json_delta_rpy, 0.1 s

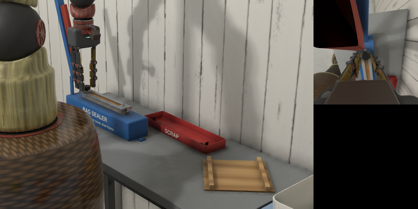R 392 434 112, 0 0 -100, 100 6 0, 34. Camera -273 -989 576, 52 79 -33, 84 -55 0

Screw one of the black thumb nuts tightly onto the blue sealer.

{"arm": {"position": {"x": -0.3, "y": 0.1, "z": 0.1}, "rotation": {"roll": 0.0, "pitch": 0.1, "yaw": 11.2}}}
